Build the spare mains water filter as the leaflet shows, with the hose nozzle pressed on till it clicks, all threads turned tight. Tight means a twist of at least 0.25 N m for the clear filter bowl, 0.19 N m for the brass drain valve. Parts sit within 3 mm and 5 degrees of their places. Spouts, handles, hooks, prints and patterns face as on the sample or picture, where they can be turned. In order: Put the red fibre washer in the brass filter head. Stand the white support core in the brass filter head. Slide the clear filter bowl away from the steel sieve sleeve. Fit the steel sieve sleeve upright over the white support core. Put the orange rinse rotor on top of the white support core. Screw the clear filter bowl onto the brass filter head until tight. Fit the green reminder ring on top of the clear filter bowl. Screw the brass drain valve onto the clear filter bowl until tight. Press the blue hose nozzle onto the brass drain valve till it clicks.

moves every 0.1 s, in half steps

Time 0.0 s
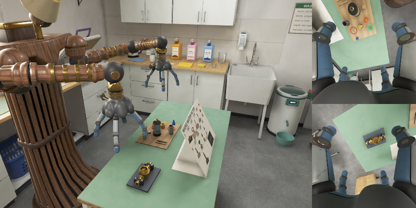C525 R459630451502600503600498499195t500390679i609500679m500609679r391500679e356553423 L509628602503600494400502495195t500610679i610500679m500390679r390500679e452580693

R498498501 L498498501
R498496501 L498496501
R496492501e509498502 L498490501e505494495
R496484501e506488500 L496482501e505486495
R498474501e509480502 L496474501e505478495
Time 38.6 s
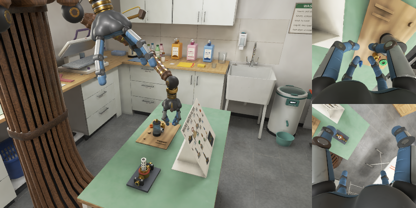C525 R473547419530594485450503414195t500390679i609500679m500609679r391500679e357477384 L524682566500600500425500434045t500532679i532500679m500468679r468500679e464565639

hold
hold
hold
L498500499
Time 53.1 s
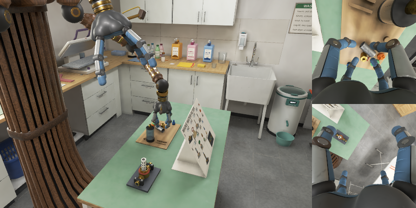C525 R473547419530594485450503414195t500390679i609500679m500609679r391500679e357477384 L509690572500600500422500438057t500537679i546500679m500461679r455500679e457569648

Li505500501m500502500r495500501
Li505500501m500502500r495500501
Li505500501m500503500r495500501
Li505500501r495500501
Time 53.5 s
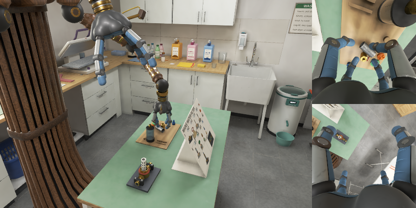C525 R473547419530594485450503414195t500390679i609500679m500609679r391500679e357477384 L509690572500600500422500438052t500535679i551500681m500464679r449500681e457569648

Li505500501r495500501
Li505500501r495500501
Li505500501r495500501
Li505500501r495500501
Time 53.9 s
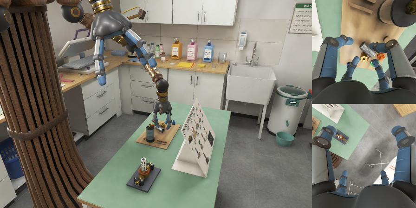C525 R473547419530594485450503414195t500390679i609500679m500609679r391500679e357477384 L509690572500600500422500438050t500535679i557500682m500465679r443500682e457569648

Li505500501r495500501
Li505500501r495500501
Li505500500r495500500
Li505500500r495500500
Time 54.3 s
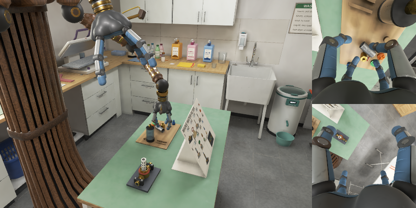C525 R473547419530594485450503414195t500390679i609500679m500609679r391500679e357477384 L509690572500600500422500438050t500535679i562500683m500465679r438500683e457569648

Li505500500r495500500
Li505500500r495500500
Li505500500r495500500
Li505500500r495500500
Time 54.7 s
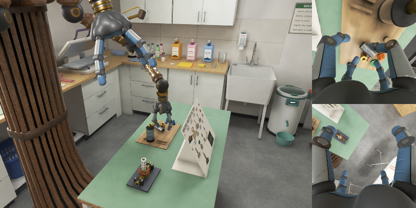C525 R473547419530594485450503414195t500390679i609500679m500609679r391500679e357477384 L509690572500600500422500438050t500535679i568500683m500465679r432500683e457569648

Li505500500r495500500
Li505500500r495500500
Li505500500r495500500
Li505500500r495500500
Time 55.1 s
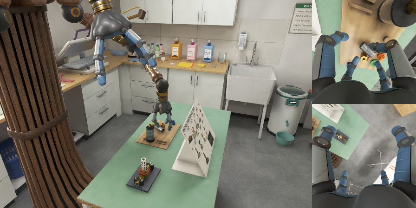C525 R473547419530594485450503414195t500390679i609500679m500609679r391500679e357477384 L509690572500600500422500438050t500535679i573500683m500465679r427500683e457569648

Li505500500r495500500
Li505500500r495500500
Li505500500r495500500
Li505500500r495500500
Li505500500r495500500
